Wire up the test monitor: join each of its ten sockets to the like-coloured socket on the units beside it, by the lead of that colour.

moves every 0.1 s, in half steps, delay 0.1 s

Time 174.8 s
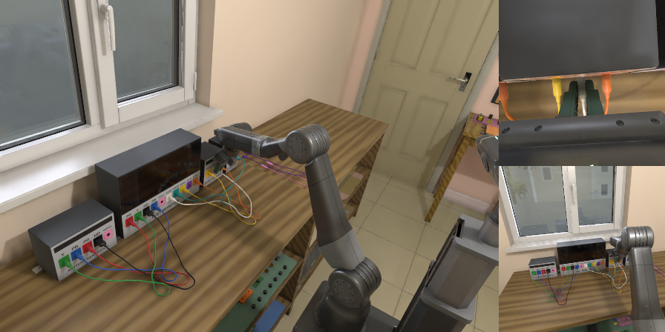C531 R488698559466591523556500583011e556612473

hold
hold
R498498499
R501498496
R503498495
hold
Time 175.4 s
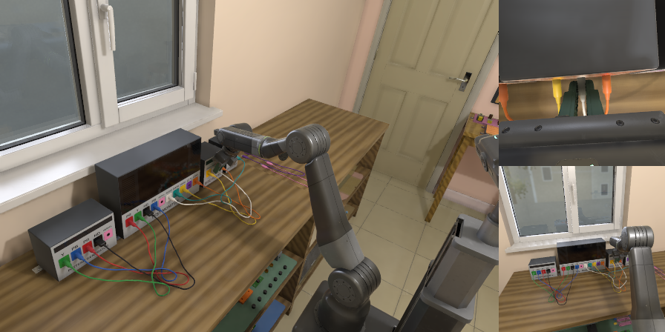C531 R488698559465591524556500583011e556612473

hold
R503498495500500500511
hold
hold
hold
hold
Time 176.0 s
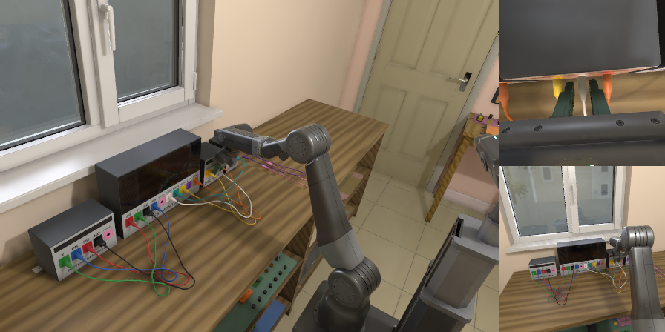C531 R488698559465591524556500583022e556611472

R500498500
R508486500
R525464501
R544456514500500500503
R559468537
R568486559
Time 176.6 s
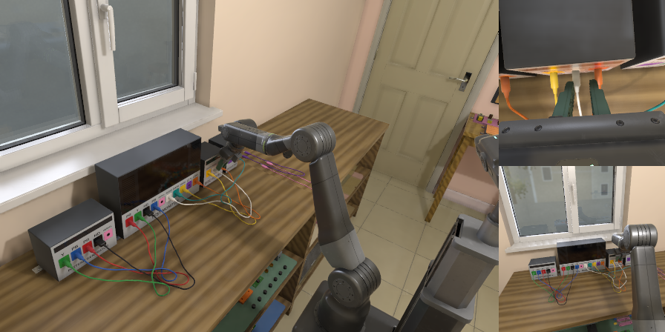C531 R493692560465591524556500583022e560609471

R571498571500502500500
R570506575
R570508575500502500500
R573506576500504500500
R572506574
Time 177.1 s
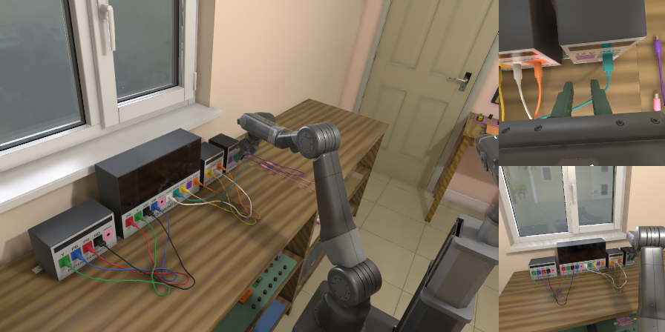C531 R510692577465591524557500582025e566613482

R567506578
R561506580500502500500
R540506584
R507504588502502499500
R480504585
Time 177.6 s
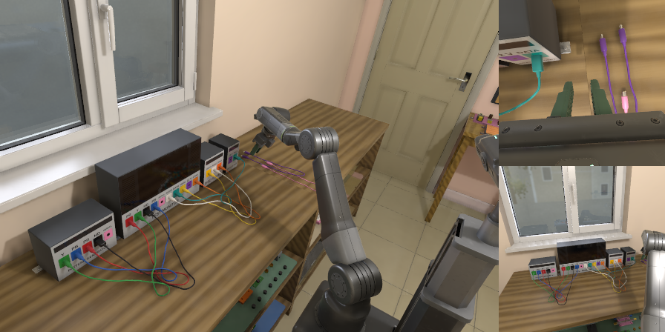C531 R528694599466591524558501581025e570624498

R465502573502502499500
R469498549
R483496520
hold
hold
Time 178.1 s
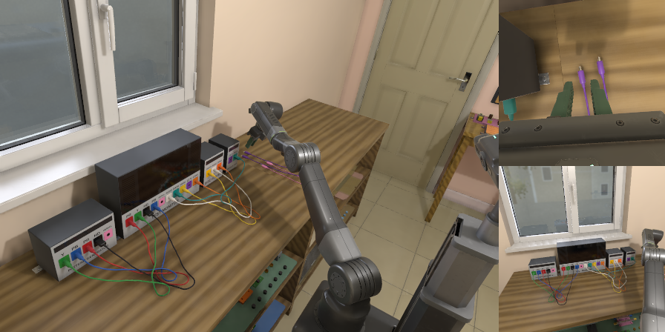C531 R522695618467591525559500580025e564646513

hold
R508514493501496502500
R514532490501488502500
R501550498500484500500
R484564509500482500500
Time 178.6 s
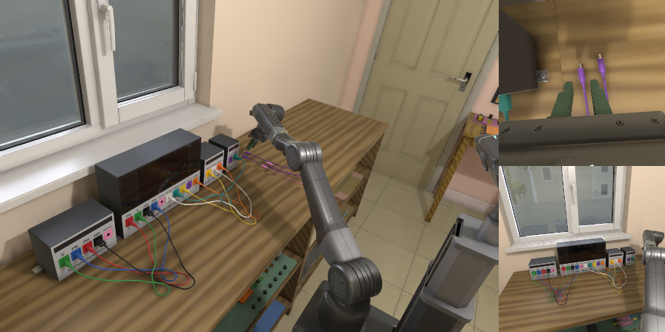C531 R523698617465591524557500582025e565644512

R476562511500488500500
R481546508
R490520503
R498504501
hold
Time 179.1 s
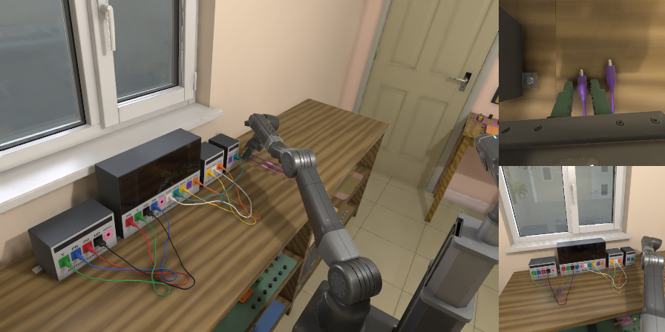C531 R519712620463591520549500587025e563654517

R501498496500500500476
hold
R499498498
hold
hold
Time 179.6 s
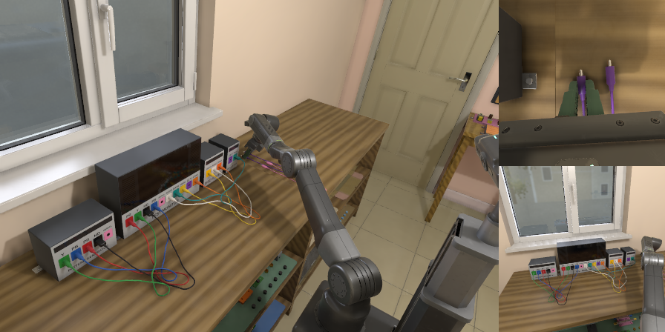C531 R519712620463591520549500587011e563655517

hold
R517476487
R536454475
R552432466
R558430462500502500500
R549428456500504500500
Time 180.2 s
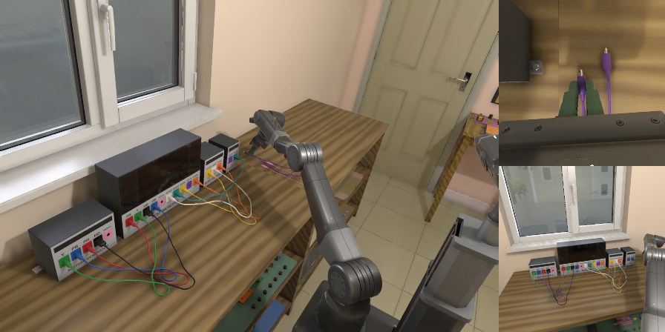C531 R526704616463591521549500587011e567643512

R535436448500504500500
R506454436499504498500
R478472427499504498500
R453486420500504500500
R442494419500504500500
